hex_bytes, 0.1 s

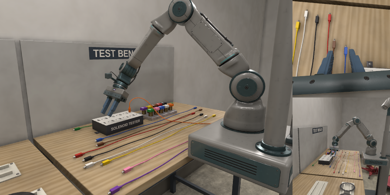R -182 242 869, -42 82 -39, -78 -11 62, 34. Base. Camera 377, 0 20 98, 100 1 0

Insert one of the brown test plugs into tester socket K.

8167B08D37E88CE867B15800800800
